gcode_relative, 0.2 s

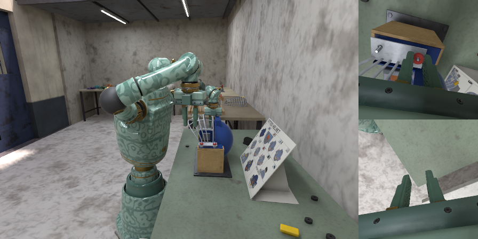R 454 -361 1117, 0 0 -100, 100 0 0, 27. L 417 204 945, 0 0 -100, 96 26 0, 18. Base. Camera 689 -1061 1327, -36 90 -26, 93 37 -2

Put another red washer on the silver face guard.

T2 G91 G1 X0.4 Y0.1 Z-7.3 A0.0 B0.0 C0.0 S0.0
